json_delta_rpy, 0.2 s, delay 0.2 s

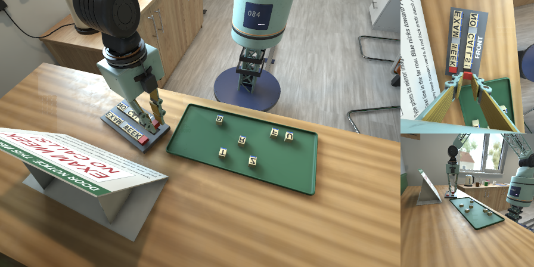R 864 -187 81, 0 1 -100, -94 34 1, 27. Camera 1179 107 592, -51 -23 -83, -33 94 -5

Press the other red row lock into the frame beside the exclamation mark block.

{"arm": {"position": {"x": -0.4, "y": -0.2, "z": -2.2}, "grip": 0.10}}
